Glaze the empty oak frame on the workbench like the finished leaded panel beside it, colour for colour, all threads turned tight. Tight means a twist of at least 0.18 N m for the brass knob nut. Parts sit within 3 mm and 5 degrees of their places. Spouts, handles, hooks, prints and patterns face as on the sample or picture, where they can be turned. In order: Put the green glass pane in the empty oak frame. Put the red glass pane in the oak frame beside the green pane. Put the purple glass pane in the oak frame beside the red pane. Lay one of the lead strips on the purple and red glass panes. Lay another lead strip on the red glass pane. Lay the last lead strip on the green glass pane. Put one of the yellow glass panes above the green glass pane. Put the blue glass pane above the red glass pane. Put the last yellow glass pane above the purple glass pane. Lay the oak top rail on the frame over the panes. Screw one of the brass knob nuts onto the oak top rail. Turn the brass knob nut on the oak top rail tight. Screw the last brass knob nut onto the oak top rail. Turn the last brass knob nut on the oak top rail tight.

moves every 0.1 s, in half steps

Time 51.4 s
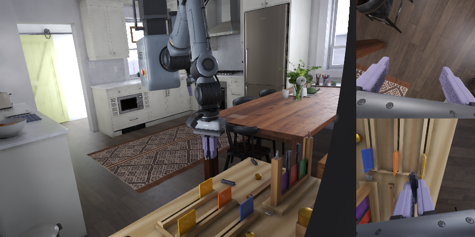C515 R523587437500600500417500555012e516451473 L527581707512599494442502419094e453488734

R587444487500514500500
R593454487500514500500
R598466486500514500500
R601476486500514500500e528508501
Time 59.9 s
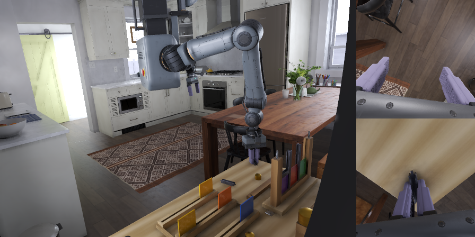C515 R579632505500600500400500493012e566491485 L527581707512599494442502419094e453488734

R501486499
R502470491500504500500
R507456471500512500500e475460483
R510446453500520500500
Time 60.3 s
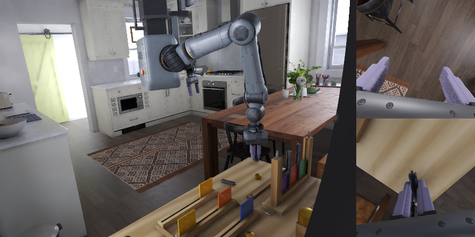C515 R580625501501600500400501499012e563486483 L527581708512599494442502419094e452488734

R514440437500528500500
R515436430499532501500
R516434428499532501500e451450480
R516434428500530500500e456450490
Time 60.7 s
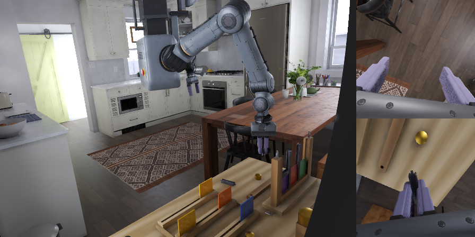C515 R583611486500600500403500523012e552475476 L527581708512599494442502419094e452488734

R516434428500530500500
R517434427500532500500
R517434427500532500500
R516434428499530501500
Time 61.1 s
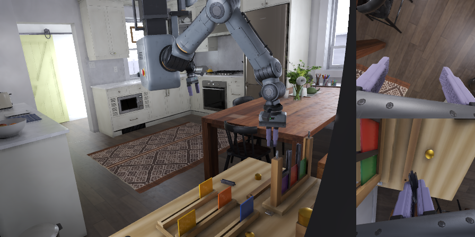C515 R587596470500600500411500545012e542466474 L527581707512599494442502419094e452488734

R516434428499530501500e475470504
R517436427500532500500e478474504
R519444423500532500500
R518456420500532500500
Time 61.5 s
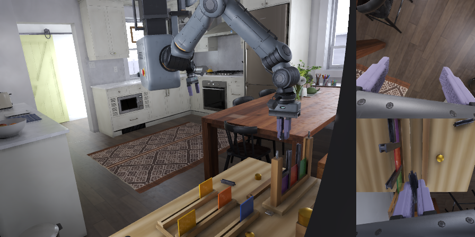C515 R591583453500600500424500565012e537461474 L527581707512599494442502419094e452488734

R517478424500528500500
R515500433500524500500
R509516457499514499500
R505522480
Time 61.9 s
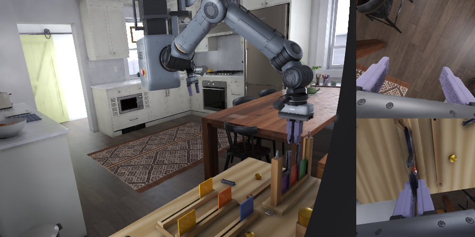C515 R593583441500600500435500576012e537466471 L527581707512599494442502419094e453488734

R501516493
R501506499500500500500
hold
hold
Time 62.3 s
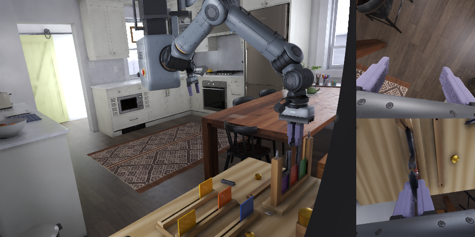C515 R594585440500600500435500576012e538467470 L527581707512599494442502419094e453488734

R500508500
R500516500499502501500
R499520501
R501522501500500500500
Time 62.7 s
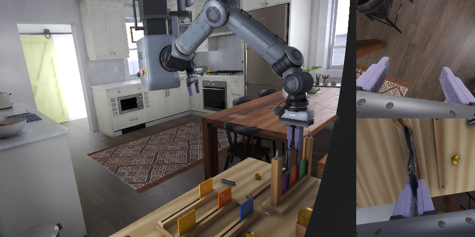C515 R594588441500600500435500576012e539469470 L527581708512599494442502419094e453488734

R500532500
R500544500e514528494
R500556500e517534493
R500558500
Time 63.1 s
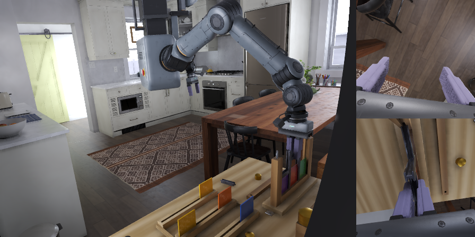C515 R594599441500600500435500576012e542476468 L527581708512599494442502419094e453488734

R500550500
R500540500
R501528499
R500518500
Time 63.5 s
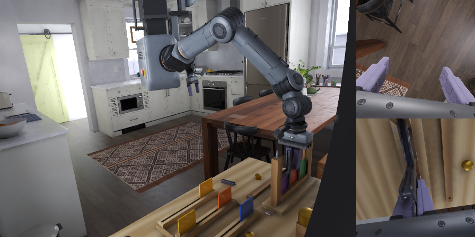C515 R594607441500600500435500576012e544483466 L527581707512599494442502419094e453488734

R500510500
hold
hold
R499504501500500500516
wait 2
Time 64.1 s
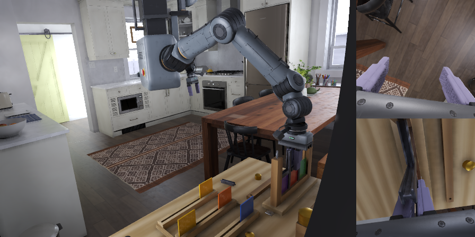C515 R594607440500600500435500576012e544483466 L527581707512599494442502419094e453488734

hold
hold
hold
R500494500
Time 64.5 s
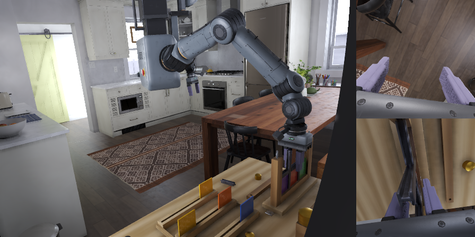C515 R594608441500600500435500576028e544484466 L527581707512599494442502419094e453488734

R500480500
R500460500
R500436500
R499418501e484438518
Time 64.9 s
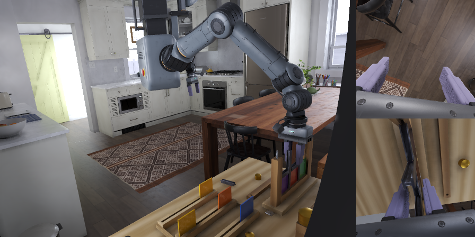C515 R594599441500600500435500576028e542477467 L527581708512599494442502419094e453488734

R492412503500506500500e477434520
R482418508501512501500
R461446516501522501500
R442472526500532500500
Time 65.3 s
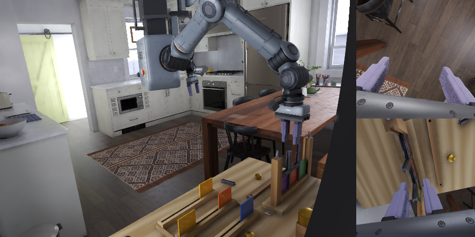C515 R589583443500600500443500582028e534464470 L527581707512599494442502419094e452488734

R429492531500536500500
R428498532500536500500
R431506532501536501500e453478498
R434510532501536501500
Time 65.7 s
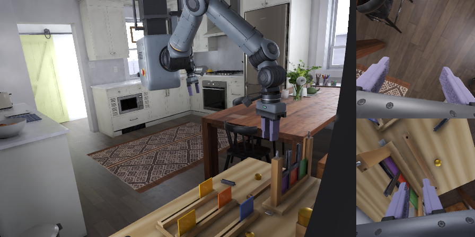C515 R574582449501600500467500594028e521458469 L527581707512599494442502419094e452488734

R436520529501536501500
R442530526500538500500
R447540523500538500500
R453548522500536500500
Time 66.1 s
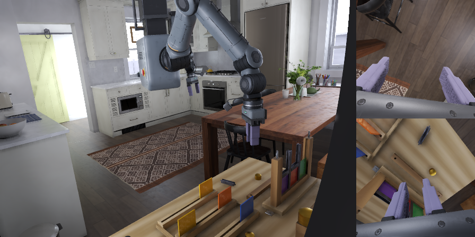C515 R561588455500600500495500600028e514458466 L527581707512599494442502419094e452488734

R457558521500536500500
R460564518501536501500
R461566516501536501500
R461566516500536500500
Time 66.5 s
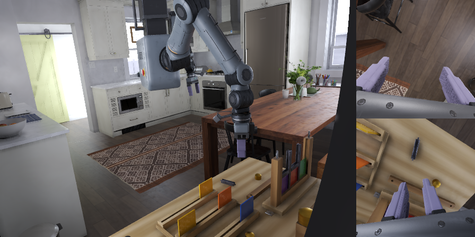C515 R552602459500600501523499597028e514466461 L527581707512599494442502419094e453488734

R460566518499536501500e515542481
R461566519500536500500
R463564518500534500500
R465558515500532500500
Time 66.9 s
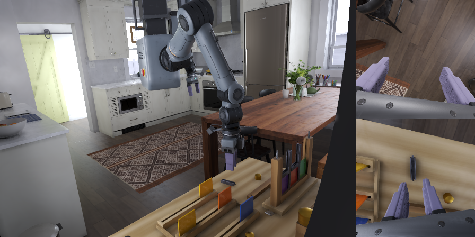C515 R543616463500600500549500587028e516476457 L527581707512599494442502419094e453488734

R474544511499524499500
R483528507499516499500
R492514503500508500500
hold
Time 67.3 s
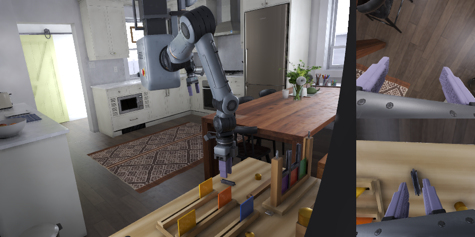C515 R539624465500600500560500580028e517482455 L527581708512599494442502419094e453488734

hold
hold
R500512500
R500524500
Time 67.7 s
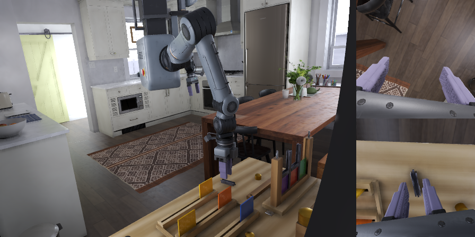C515 R539625465500600500560500580028e518483455 L527581707512599494442502419094e453488734

R500530500500502500500
R500530500
R499528499
R500522500
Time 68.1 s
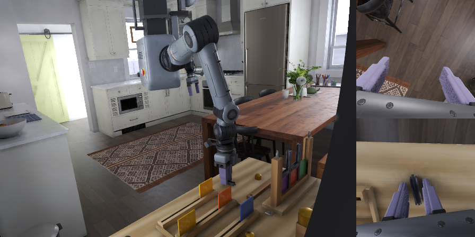C515 R539632465500600500561500580028e520489454 L527581707512599494442502419094e453488734

R500512500
hold
hold
hold
R500500500500500500472
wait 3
